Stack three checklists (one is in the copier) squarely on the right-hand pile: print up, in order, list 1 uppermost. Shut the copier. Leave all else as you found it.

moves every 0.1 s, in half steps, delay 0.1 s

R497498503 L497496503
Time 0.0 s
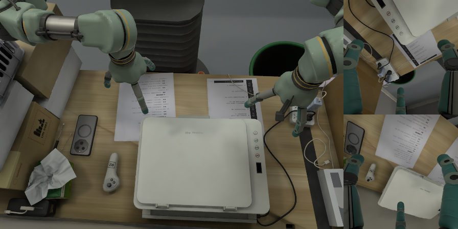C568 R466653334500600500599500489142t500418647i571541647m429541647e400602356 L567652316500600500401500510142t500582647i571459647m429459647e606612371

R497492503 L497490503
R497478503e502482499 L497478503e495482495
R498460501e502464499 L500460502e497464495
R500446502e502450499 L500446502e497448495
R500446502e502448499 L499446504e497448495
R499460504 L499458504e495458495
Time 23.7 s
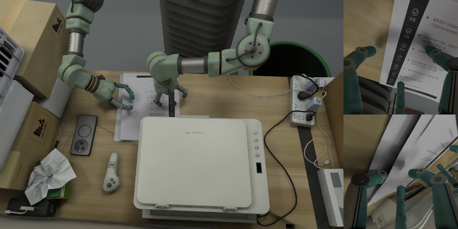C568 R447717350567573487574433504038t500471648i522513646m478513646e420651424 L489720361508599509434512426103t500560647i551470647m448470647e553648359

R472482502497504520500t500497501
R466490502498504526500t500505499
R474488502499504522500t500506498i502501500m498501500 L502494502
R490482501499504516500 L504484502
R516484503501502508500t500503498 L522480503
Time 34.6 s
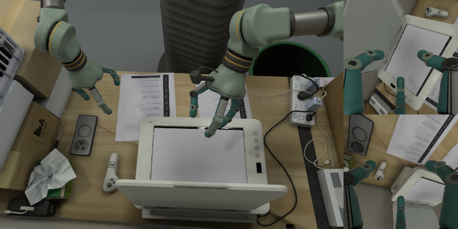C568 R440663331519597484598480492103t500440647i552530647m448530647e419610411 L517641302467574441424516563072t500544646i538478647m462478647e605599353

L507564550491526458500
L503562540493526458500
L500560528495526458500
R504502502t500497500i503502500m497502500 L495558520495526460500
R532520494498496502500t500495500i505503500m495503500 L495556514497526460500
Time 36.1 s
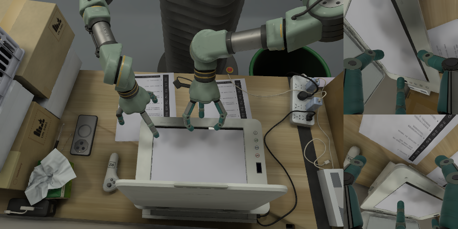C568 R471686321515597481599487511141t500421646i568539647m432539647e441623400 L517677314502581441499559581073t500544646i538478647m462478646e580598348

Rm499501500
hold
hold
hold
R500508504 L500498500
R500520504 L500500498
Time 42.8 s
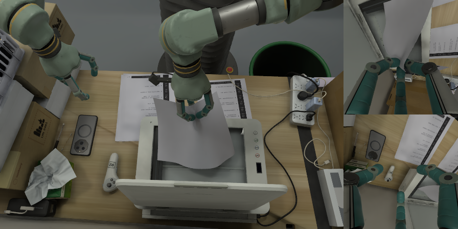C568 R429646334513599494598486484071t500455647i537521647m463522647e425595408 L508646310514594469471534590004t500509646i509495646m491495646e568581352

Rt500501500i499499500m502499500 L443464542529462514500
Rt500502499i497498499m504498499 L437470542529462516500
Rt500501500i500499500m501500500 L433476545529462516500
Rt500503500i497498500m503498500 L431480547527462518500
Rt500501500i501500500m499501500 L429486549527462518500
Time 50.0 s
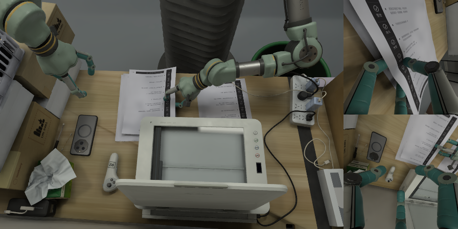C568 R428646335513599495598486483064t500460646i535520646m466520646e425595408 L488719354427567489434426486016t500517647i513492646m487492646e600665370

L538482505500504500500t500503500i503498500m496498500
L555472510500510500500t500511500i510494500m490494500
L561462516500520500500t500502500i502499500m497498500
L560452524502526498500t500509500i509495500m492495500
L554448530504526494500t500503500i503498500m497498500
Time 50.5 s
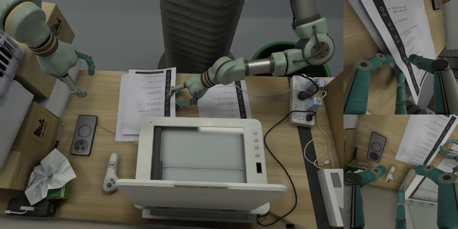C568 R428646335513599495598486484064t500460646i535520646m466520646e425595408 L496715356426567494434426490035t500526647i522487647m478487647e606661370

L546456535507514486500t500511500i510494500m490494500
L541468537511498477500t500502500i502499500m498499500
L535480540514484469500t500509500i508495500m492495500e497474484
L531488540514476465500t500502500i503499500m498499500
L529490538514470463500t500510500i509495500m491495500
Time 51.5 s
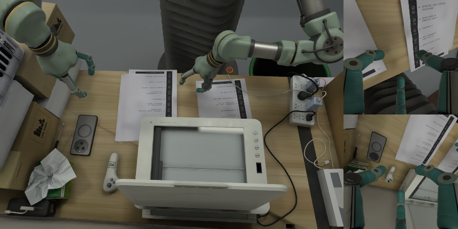C568 R428646334513599495598486483064t500460646i535520646m466520646e425595408 L512708369456590497416457466071t500544647i538478647m462478647e608648363

R511534513495496490500t500502500i497499500m503498500 L530492536516468463500t500508500i507496500m493496500
R524570524491494481500i498499500m502499500 L528494536516468463500t500503500i503498500m497498500
R530600532486494475500t500502500i497499500m503499500e427600547 L528492536516468463500t500507500i507496500m494496500
R535612538484494471500t500502500i499499500m501500500 L526494536513468461500t500503500i503498500m497498500
R537614538484492469500t500502500i497498500m503498500 L528492536513468461500t500507500i506497500m494497500
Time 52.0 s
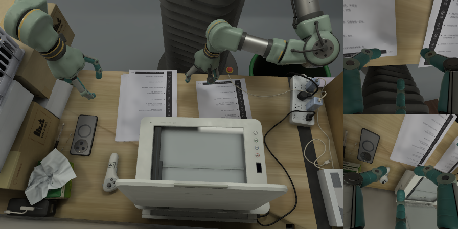C568 R432657337522597491596477487059t500462646i532519646m468519646e418602412 L518707376480598499419483444087t500552647i544474647m456474647e599646359

R538616536484492467500i499499500m501499500 L530494536513470461500t500504500
R538616536484492467500t500502500i497498500m503498500 L530494534514470463500t500507500i506497500m494497500
R538610534484492469500t500501500i501500500m499500500 L530494534514470465500t500504499
R528578526m499500500 L522494523510478473500
R515544515493498488500 L513496515
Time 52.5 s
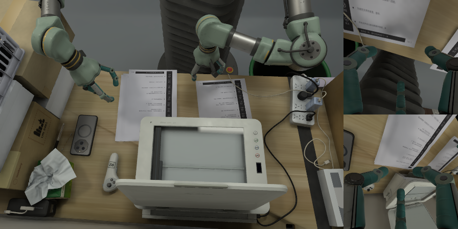C568 R440680343543589483590456496054t500465646i530517646m470517646e408625423 L525706382504600507431508428102t500559647i551471647m449471647e589645356

hold
R502502504
hold
hold
hold
hold
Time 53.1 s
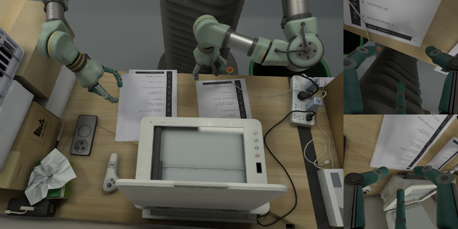C568 R441684344546587481588453497056t500465646i531518646m469518646e408631426 L526706383509599509434513426103t500560646i552470647m448470647e587645355

R500496500 L500500500
hold
hold
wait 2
R505528508500498498500t500502500i498499500m502499500 L474504494
R507558514500498494500i497499500m503499500 L445508484
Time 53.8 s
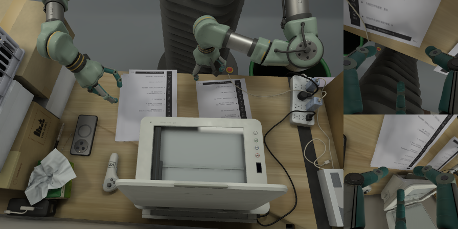C568 R441683344546587481588453497056t500465646i531518646m469518646e408630426 L526707383509599509434513426103t500560646i552470647m448470647e587645355

R509586519499496492500t500501500i499500500m501500500 L418514475
R509594521499496492500t500502500i497499500m503499500 L408514470
R509594521499496492500t500503500 L406514470
R511594521499498492500t500502500m503498500 L408514470
R513594521499498492500t500502500i498498500 L408514470
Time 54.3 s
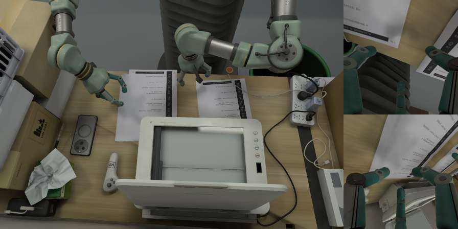C568 R442700347550585482586449500048t500468646i528516646m472516646e410639428 L510710378509599509434513426103t500560646i552470647m448470647e574646355

R513592519500498494500i499499500m501499500 L410514470
R509576515500498496500t500502500i498499500m502499500 L408514470
R505558510t500503500i498499500m502499500 L408516470
R502540506t500502500i498499500 L408516472
R502532504t500502500i498499500m502498500 L410514470
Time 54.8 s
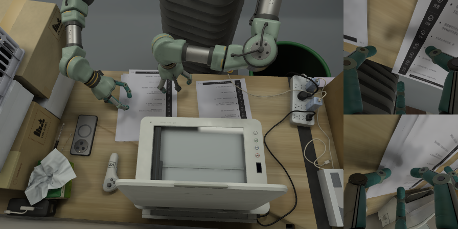C568 R444716350554583483584445501043t500471646i526515646m475515646e414649429 L492713372509599509434513426103t500560646i552470647m448470647e557646357

R502520502m501499500 L410514470
Rt500502500i498499500m502499500 L414512472
Rt500498501i500500501m500500501 L437510480
hold
Rt500495502 L490500497
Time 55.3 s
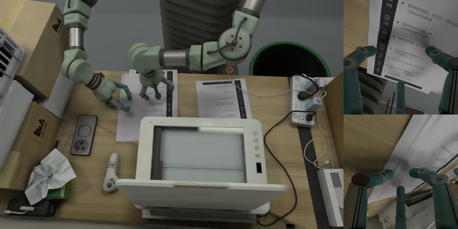C568 R444719350554583482584446501037t500476645i524514647m476514647e416651428 L475716367509599509434513426103t500560646i552470647m448470647e540645362

Rt500494502
Rt500493503
Rt500492503
hold
Rt500492502m500500499
Rt500491502
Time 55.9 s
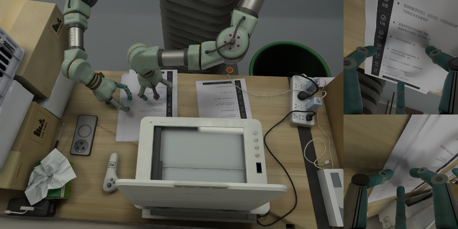C568 R444719350553583483584446501038t500474646i525514647m476514646e416650428 L474716366509599509434512426103t500560646i552470647m448470647e538645363

hold
Rt500490503
hold
Rt500490503
Rt500490503
Rt500489503
L502502500
L502508500
Rt500488503 L502516500
L502520500
L502518496
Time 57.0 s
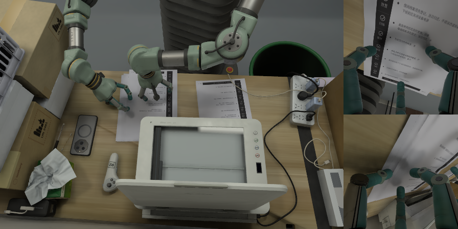C568 R444719350554583483584446501039t500473646i525514647m476514646e416650428 L474718366509599509434513426103t500560646i552470647m448470647e538646363

L497512490
Rt500488504 L495504484
Rt500487504 L491500481
L490498477
L488500477
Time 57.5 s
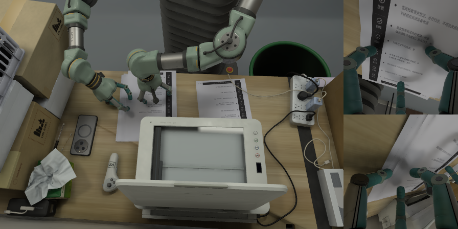C568 R444719350554583482584446501040t500473647i525514647m476514646e416650428 L473720364509599509434513426103t500559646i552470647m448470647e537647365

L491498481
L495498486
Rt500487503 L500490494t500502501
L502476498
L502468500t500502500
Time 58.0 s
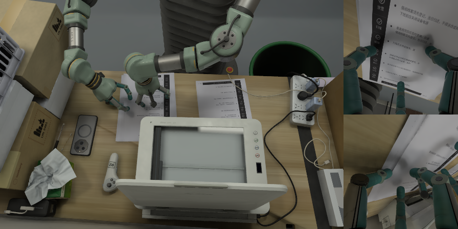C568 R444719350554583483584446501040t500473647i525514647m476514646e416650428 L471720361509599509434512426103t500560647i552470647m448470647e534646365

Lt500500499
hold
Rt500488502 Lt500499500
hold
hold
R506500504 L545488513
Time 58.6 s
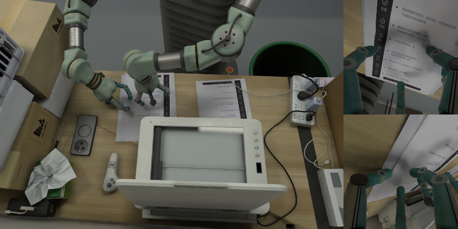C568 R444719350554583483584446501040t500473646i525514647m476514646e416650428 L471716361509599509434512426103t500560647i552470647m448470647e535644364

R512494503 L586480526e592510464
R516488503 L625474536
R518482503t500490503 L637474541
R518468503t500493502 L641476543
R522458501500498498500t500494501i502501499m498502500 L641482545
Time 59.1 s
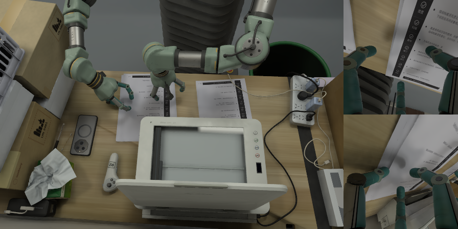C568 R446717350553583483584446501045t500465648i525514647m476514646e415650428 L489713365508599508434512426103t500560647i552470647m448470647e551645358

R544452495496496496500t500499500 L641486547
R571454487494492496500t500502498i505503499m495503500 L640492549
R603462481490488495500t500505498i504502500 L640496549
R623468476489486493500t500502498i505503500m495503500 L640504549
R633476473487486493500t500499499m496502500 L640510549
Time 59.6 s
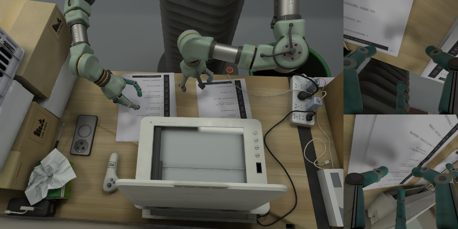C568 R457709347556581482583444506052t500465647i529516646m472517646e415649427 L516711374508599508434512426103t500560647i552470647m448470647e577645354

R637482473487484493500t500497500i504503500m496502500 L638514549
R639490475486484493500t500496500i504503500m496502500 L636516551
R637498479486484493500t500496500i504502500m496502500 L630514550
R639504481486486493500t500495500i505502500m495503500 L595510536
R637510483486488493500t500496500i504502500 L553504521
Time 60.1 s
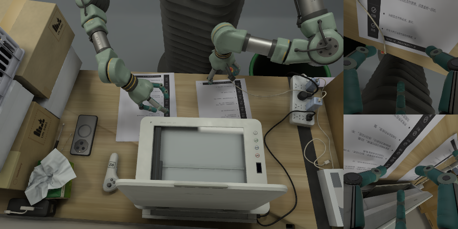C568 R484707342562577482579441520063t500460646i534520646m466520646e425652420 L543714383508599509434512426103t500560647i552470647m448470647e603645359

R639514483486488493500t500495500i505503500m495503500
R629514483487488493500t500496500
R595510488490490495500
hold
hold
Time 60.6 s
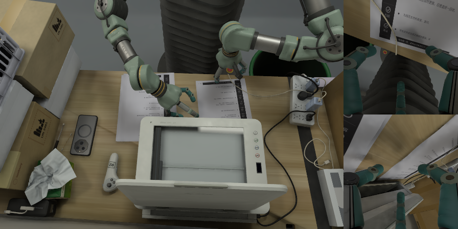C568 R509710338566572481574440531075t500455646i539523646m461523646e441657413 L548715385509599509434512426103t500560647i552470647m448470647e609645362

R502496504
hold
hold
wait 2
L498498504
hold
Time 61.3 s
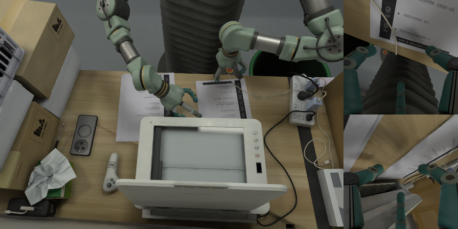C568 R511710338567572481574440532075t500454646i539523646m461523646e442657413 L548715385509599509434512426103t500560647i552470647m448470647e609645362

hold
hold
hold
R506500504498500500500 L500510502
R514502503496498500500 L500524502
R520506505492496503500 L500534502
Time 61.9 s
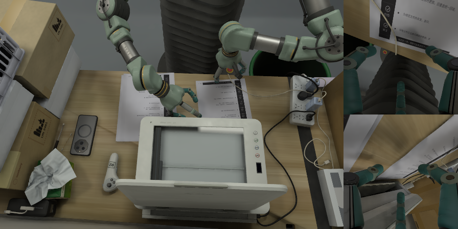C568 R511710338567572480574441532075t500454646i539523646m461523646e442657413 L548716385509599509434513426103t500560647i552470647m448470647e609645362

R524508504492496503500 L500536500
R524508504490496503500 L511526489500502500500
R524508504492496503500 L524514476500506500500
R524508504490496503500 L534504464500508500500
R524508504492496503500 L535504456500508500500
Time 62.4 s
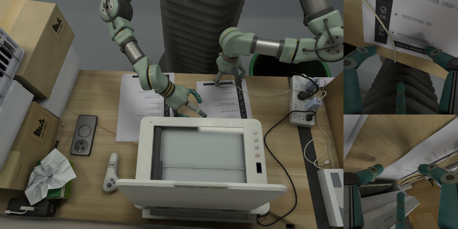C568 R515712338566572478574444537075t500454646i540523646m461523646e445659413 L549721383508599509432512427103t500560646i552470647m448470647e610647363

R524508504492496503500 L525504450
R522506503492496503500 L515502451
R516504503 L505502462
hold
R502498502498500500500 L499502492502500496500
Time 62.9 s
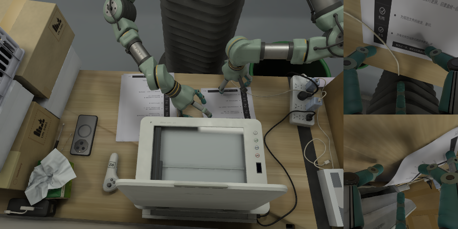C568 R520714338565572477574447542075t500454646i540523646m461523646e447661413 L553721374507599508430511429102t500558646i552470647m448470647e616643364

R500498502 Lt500503501
hold
Lt500504500
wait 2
Lt500504500
Lt500504500
R502496502
R518498501 Lt500504500
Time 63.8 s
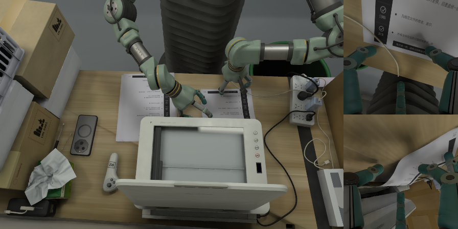C568 R520714338565572476574447542075t500454646i540523646m461523646e448661413 L553721373508599508430511430103t500559647i552470647m448470647e615643364

R538500499 Lt500504500
R554502498
R562502498 Lt500504500
R564502498
R560502498500502500500t500504500i497498500m503498500
